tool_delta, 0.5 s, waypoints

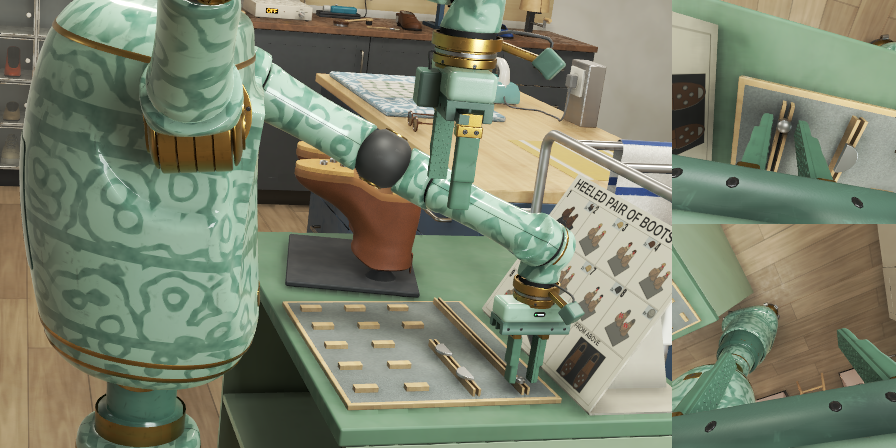R 144 270 1117, 0 100 0, 8 0 -100, 110. L 352 668 1571, -1 100 0, -96 -1 -27, 25. Base. Camera 702, 3 28 96, 99 -10 0

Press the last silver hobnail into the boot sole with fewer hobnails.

R500500500 L500500500501500500475 B500500500
